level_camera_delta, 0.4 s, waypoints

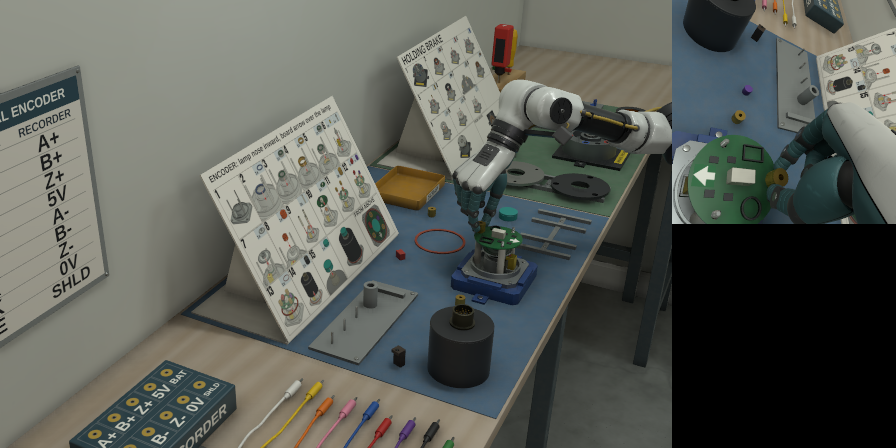R 257 687 1326, 1 100 0, -78 1 -62, 2, tips 13 35 124, 16 61 125, 7 44 67, -10 40 59, -21 40 54. Base. Camera 797, 0 46 89, 100 0 0

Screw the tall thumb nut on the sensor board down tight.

R501500500500601500498t505517494i502484494m500501496r499502498l500501498 B500500500
